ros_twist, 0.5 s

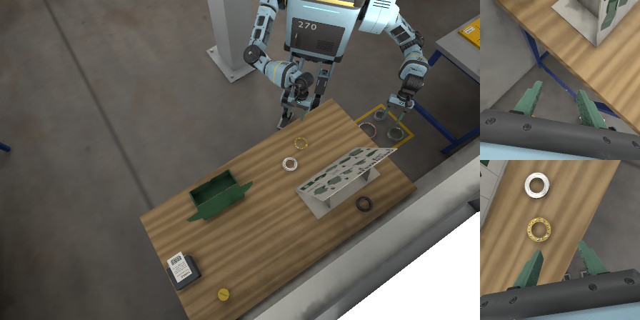R 495 24 157, 37 1 -93, 1 -100 0, 60. L 336 497 116, 51 -5 -86, -11 -99 0, 60. Base. Camera 1266 96 1435, -32 -19 -93, -34 94 -7

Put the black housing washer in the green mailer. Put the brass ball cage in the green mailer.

right_twist: {linear: {x: 0.000, y: 0.000, z: 0.000}, angular: {x: 0.00, y: 0.00, z: 0.00}}
right_gripper: {position: 0.060}
left_twist: {linear: {x: 0.000, y: 0.000, z: 0.000}, angular: {x: 0.00, y: 0.00, z: 0.00}}
left_gripper: {position: 0.060}
cmd_vel: {linear: {x: -0.050, y: 0.104}, angular: {z: -0.241}}
